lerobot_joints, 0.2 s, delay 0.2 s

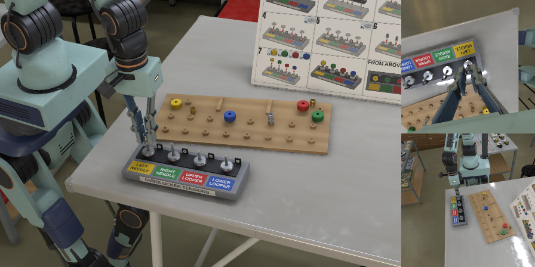R joints 7 9 -11 123 3 48 -117, 390 -106 84, 0 1 -100, -99 -13 -1, 12. Torso joints 397. Base. Camera 1003 -885 870, -40 66 -63, 88 46 -8
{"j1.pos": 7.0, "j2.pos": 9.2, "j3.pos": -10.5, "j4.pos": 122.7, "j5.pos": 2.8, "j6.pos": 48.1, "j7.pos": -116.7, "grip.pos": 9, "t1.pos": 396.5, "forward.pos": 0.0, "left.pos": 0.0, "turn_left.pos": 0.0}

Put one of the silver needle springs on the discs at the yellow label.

{"j1.pos": 7.3, "j2.pos": 11.3, "j3.pos": -10.3, "j4.pos": 124.1, "j5.pos": 3.4, "j6.pos": 44.6, "j7.pos": -117.4, "grip.pos": 6, "t1.pos": 396.5, "forward.pos": 0.0, "left.pos": 0.0, "turn_left.pos": 0.0}
